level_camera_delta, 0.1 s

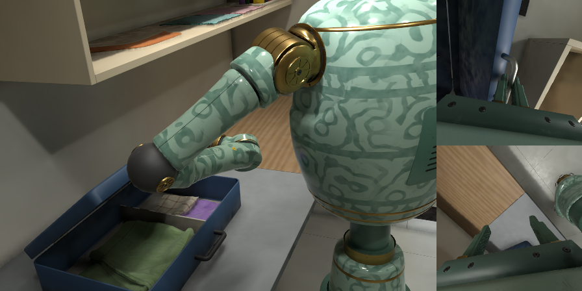R 350 426 1361, -24 93 28, 49 36 -79, 80. L -163 395 1002, -91 -10 41, 8 -100 -5, 10. Base. Camera 748, -3 39 92, 100 9 0

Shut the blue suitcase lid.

R501500499500500500500 L505501498501501499497 B500500500
